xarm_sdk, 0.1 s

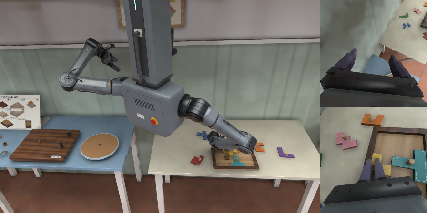R 437 -308 49, 55 -44 -71, -63 -78 0, 12. L 241 522 600, 61 -19 -77, -60 -75 -29, 94. Base. Camera -918 -750 1333, 66 51 -55, 58 -81 -6
right.set_servo_cartesian([437.5, -308.1, 49.3, 179.9, -45.1, -38.7])
right.set_gripper_position(111)
left.set_servo_cartesian([241.0, 521.6, 600.2, -159.2, -34.8, -50.9])
left.set_gripper_position(850)
base.move(0.0, 0.0, 0.0)

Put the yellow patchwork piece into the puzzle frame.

right.set_servo_cartesian([437.5, -308.1, 44.3, 180.0, -45.1, -38.8])
right.set_gripper_position(0)
left.set_servo_cartesian([241.1, 521.6, 600.3, -159.2, -34.8, -51.0])
